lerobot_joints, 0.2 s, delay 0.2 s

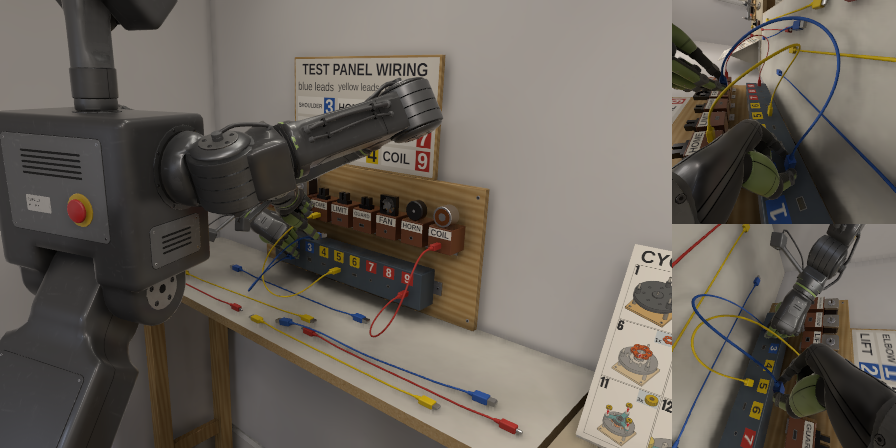R joints 111 39 -127 139 25 -75 54, 441 -151 169, 53 -46 -71, 65 76 0, 4, tips 14 33 125, 16 59 127, 7 45 63, -10 43 56, -22 42 51. L joints 95 20 -128 84 6 8 30, 558 -34 70, 64 -27 -72, 39 92 0, 7, tips 16 -31 123, 15 -62 125, 7 -45 63, -10 -43 56, -22 -42 51. Torso joints 416. Base. Camera -578 -670 509, 88 40 -27, 42 -91 1
{"right_j1.pos": 111.2, "right_j2.pos": 39.2, "right_j3.pos": -126.7, "right_j4.pos": 139.0, "right_j5.pos": 25.2, "right_j6.pos": -74.9, "right_j7.pos": 54.3, "right_grip.pos": 4, "right_thumb_x.pos": 14.3, "right_thumb_y.pos": 33.4, "right_thumb_z.pos": 124.9, "right_index_x.pos": 16.0, "right_index_y.pos": 59.4, "right_index_z.pos": 126.6, "right_middle_x.pos": 6.6, "right_middle_y.pos": 45.3, "right_middle_z.pos": 62.8, "right_ring_x.pos": -10.1, "right_ring_y.pos": 43.2, "right_ring_z.pos": 56.1, "right_little_x.pos": -21.9, "right_little_y.pos": 41.8, "right_little_z.pos": 51.1, "left_j1.pos": 94.8, "left_j2.pos": 19.5, "left_j3.pos": -127.6, "left_j4.pos": 84.2, "left_j5.pos": 6.0, "left_j6.pos": 8.1, "left_j7.pos": 29.8, "left_grip.pos": 8, "left_thumb_x.pos": 16.4, "left_thumb_y.pos": -31.4, "left_thumb_z.pos": 123.3, "left_index_x.pos": 15.2, "left_index_y.pos": -62.4, "left_index_z.pos": 125.5, "left_middle_x.pos": 6.8, "left_middle_y.pos": -45.0, "left_middle_z.pos": 62.7, "left_ring_x.pos": -10.3, "left_ring_y.pos": -42.9, "left_ring_z.pos": 56.2, "left_little_x.pos": -21.8, "left_little_y.pos": -41.7, "left_little_z.pos": 51.2, "t1.pos": 416.1, "forward.pos": 0.0, "left.pos": 0.0, "turn_left.pos": 0.0}

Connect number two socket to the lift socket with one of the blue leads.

{"right_j1.pos": 111.2, "right_j2.pos": 39.2, "right_j3.pos": -126.7, "right_j4.pos": 139.2, "right_j5.pos": 25.1, "right_j6.pos": -75.0, "right_j7.pos": 54.3, "right_grip.pos": 0, "right_thumb_x.pos": 15.9, "right_thumb_y.pos": 43.8, "right_thumb_z.pos": 121.9, "right_index_x.pos": 17.5, "right_index_y.pos": 48.3, "right_index_z.pos": 123.3, "right_middle_x.pos": 6.6, "right_middle_y.pos": 44.9, "right_middle_z.pos": 63.2, "right_ring_x.pos": -10.2, "right_ring_y.pos": 43.4, "right_ring_z.pos": 55.7, "right_little_x.pos": -21.3, "right_little_y.pos": 41.1, "right_little_z.pos": 51.4, "left_j1.pos": 95.4, "left_j2.pos": 20.0, "left_j3.pos": -127.7, "left_j4.pos": 85.5, "left_j5.pos": 6.0, "left_j6.pos": 7.5, "left_j7.pos": 29.9, "left_grip.pos": 18, "left_thumb_x.pos": 15.2, "left_thumb_y.pos": -25.1, "left_thumb_z.pos": 124.3, "left_index_x.pos": 15.1, "left_index_y.pos": -69.0, "left_index_z.pos": 125.3, "left_middle_x.pos": 5.8, "left_middle_y.pos": -43.6, "left_middle_z.pos": 71.6, "left_ring_x.pos": -10.2, "left_ring_y.pos": -39.8, "left_ring_z.pos": 62.9, "left_little_x.pos": -21.5, "left_little_y.pos": -39.5, "left_little_z.pos": 56.9, "t1.pos": 416.1, "forward.pos": 0.3, "left.pos": 0.0, "turn_left.pos": 0.0}
